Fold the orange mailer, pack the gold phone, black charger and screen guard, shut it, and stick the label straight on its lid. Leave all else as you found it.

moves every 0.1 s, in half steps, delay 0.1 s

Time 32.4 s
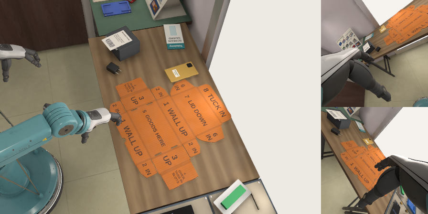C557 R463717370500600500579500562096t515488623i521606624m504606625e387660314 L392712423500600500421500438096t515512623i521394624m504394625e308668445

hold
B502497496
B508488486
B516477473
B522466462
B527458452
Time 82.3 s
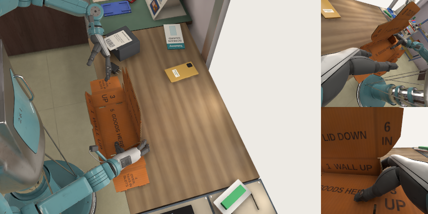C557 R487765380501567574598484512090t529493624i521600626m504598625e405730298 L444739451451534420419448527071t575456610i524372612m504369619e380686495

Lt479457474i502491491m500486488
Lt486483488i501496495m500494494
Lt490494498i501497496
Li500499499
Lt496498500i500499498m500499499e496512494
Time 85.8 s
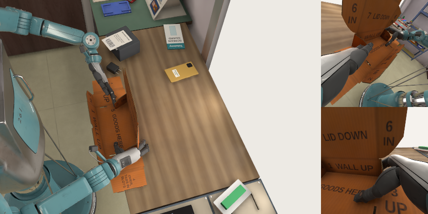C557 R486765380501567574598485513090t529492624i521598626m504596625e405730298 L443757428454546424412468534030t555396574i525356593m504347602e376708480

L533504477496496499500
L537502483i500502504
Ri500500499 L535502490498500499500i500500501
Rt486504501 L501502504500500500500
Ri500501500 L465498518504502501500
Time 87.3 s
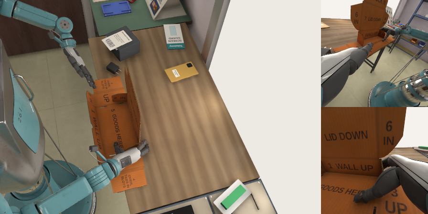C557 R487765381501567575598485512092t529491623i521601625m504597625e405729298 L417756446466559427407488533029t555396574i526356597m504347602e352693488

L441540474508504482500e456490486
L478536457506504494500
L515524461
L538508475498500506500
L543490491491498514500
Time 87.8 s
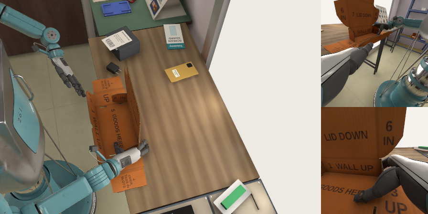C557 R486765380501567574598485512092t529492623i521600626m504597625e405729298 L410764439471567431407496535029t555396574i526356597m504347602e343692485

L540476505487496519500
L540468505486494525500
L540466499483492526500
L544468494483490526500i501499499
L546470488482490528500
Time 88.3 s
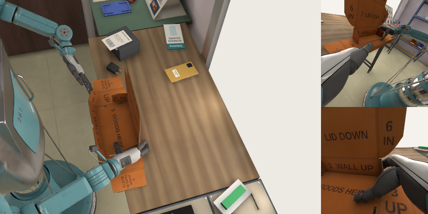C557 R487765381501567574598485512092t529492623i521600626m504597625e405729298 L420757438463551422407481532029t555396574i526357598m504347602e352696486

L546472483484492528500
L543474478485492527500i501499499
L540478473485492527500i501498498
L538482468485492527500i501499498
L530488466488494523500
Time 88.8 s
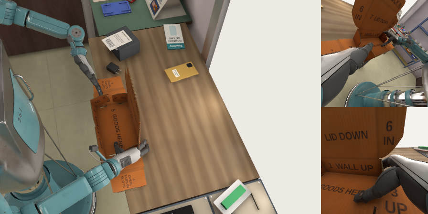C557 R487765381501567574598485512092t529492623i521600626m504597625e405729299 L431749432459528413412462529030t555396574i526356597m504347602e362701485

L524494466490498518500i501500499
L516496465492500516500i501499497
L510498463493500515500i501498496
L502502463495502509500i500497496
L492508466499504504500
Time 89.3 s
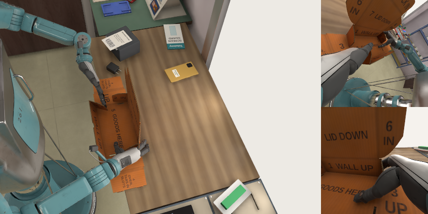C557 R487765381501567575598485512092t529492623i521600626m504597625e405729299 L436747422457515411419451531029t555396574i527358599m504346601e368705482

L483512467i500497497
L482512473m500501501
L497502501
L517490531501498498500i500499498
L519490551503498492500i500500499
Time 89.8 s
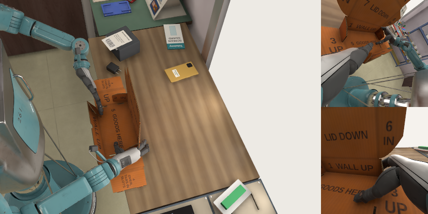C557 R486765381501567575598485512092t529492623i521600626m504597625e405729299 L434748418456514411419450532030t555396574i527356596m505347602e368707480

L505496554504498487500i500501501
L490502549509500480500
L480508542513504475500e475476519
L479510537514506471500
L482510534514506469500
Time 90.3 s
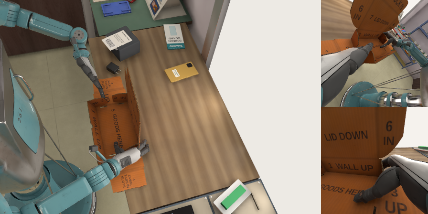C557 R486765381501567575598485512092t529492623i521600626m504597625e405730298 L432748431459529413412462529029t555396574i527357597m504347602e365702484

L482510530515506467500
L484512530517506468500
L485514533517506468500
L484514535515504467500
L482516536513496468500
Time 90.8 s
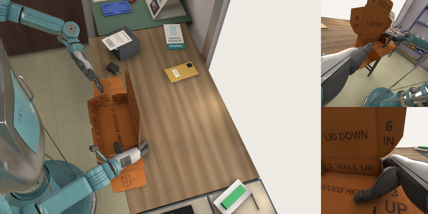C557 R487765381501567575598485512092t529492623i521600626m504597625e405730299 L428752440467552421406486530029t555396574i527357597m504347602e357698486

L482518534509492472500
L489514522506494481500
hold
hold
L500500500
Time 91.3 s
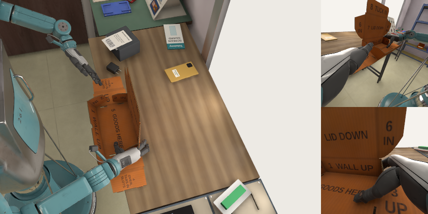C557 R486765381501567575598485512092t529492623i521600626m504597625e405730299 L426755445480562424403501526029t555396574i527357597m504347602e349696485

L497502501498498499500
L491508510498486493500
L484514516498476487500
L482516515494468487500
L484516511490466491500
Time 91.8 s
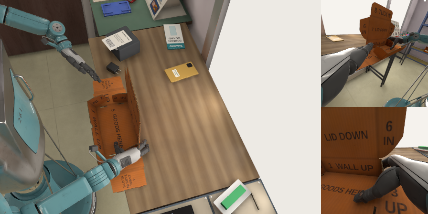C557 R486765381501567575598485512092t529492623i521600626m504597625e405730298 L424757447493561421401508514029t555396574i527357597m504347602e344696482

L487516508489466494500e455514458
L489514507489466494500e458512456
L491512508489466494500
L493510508489466494500
L495510509487466494500
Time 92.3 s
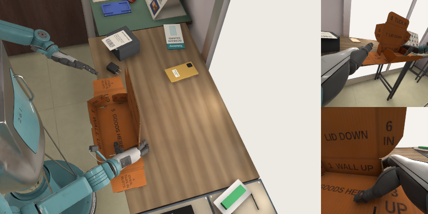C557 R486765381501567575598485512092t529492623i521600626m504597625e405730298 L422760450523553418403514481029t555396574i527357597m504347602e332700471

L497510508487466494500
L499508508489466494500
L501508511489464494500
L503508511489466494500e487528424
L503506511489468494500
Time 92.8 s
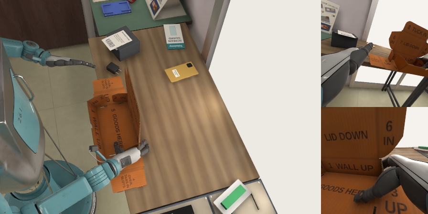C557 R486765381501567575598485512092t529492623i521600626m504597625e405730299 L422762452551542425415515450029t555396574i527357597m504347602e325706454

L504504508493480496500
hold
hold
hold
hold
Lt510508504i499505505m500502502
